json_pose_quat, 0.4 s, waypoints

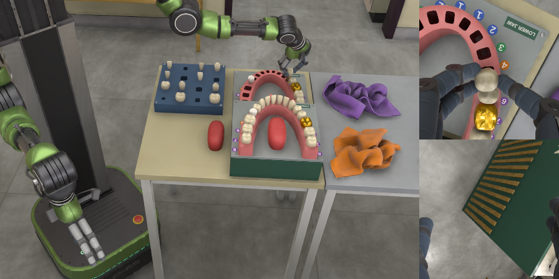R 617 -220 162, 53 0 -85, 85 0 53, 126, tips 0 -75 146, 12 74 147, -12 74 147. L 350 759 89, -22 8 -97, 40 92 -1, 16, tips 0 16 145, 12 -18 147, -12 -17 147. Base. Camera 1276 -369 1153, -55 44 -71, 62 79 1
{"right": {"position": [0.617, -0.220, 0.162], "rotation": [0.193, 0.680, 0.681, 0.193], "gripper": 0.126, "thumb": [0.000, -0.075, 0.146], "index": [0.012, 0.074, 0.147], "middle": [-0.012, 0.074, 0.147]}, "left": {"position": [0.350, 0.759, 0.089], "rotation": [0.116, -0.202, -0.972, -0.016], "gripper": 0.016, "thumb": [0.000, 0.016, 0.145], "index": [0.012, -0.018, 0.147], "middle": [-0.012, -0.017, 0.147]}, "base": [0.000, 0.000, 0.000]}

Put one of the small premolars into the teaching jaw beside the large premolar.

{"right": {"position": [0.618, -0.220, 0.162], "rotation": [0.192, 0.680, 0.680, 0.194]}, "left": {"position": [0.350, 0.759, 0.058], "gripper": 0.002, "thumb": [0.000, 0.001, 0.139], "index": [0.012, -0.004, 0.142], "middle": [-0.012, -0.003, 0.142]}}
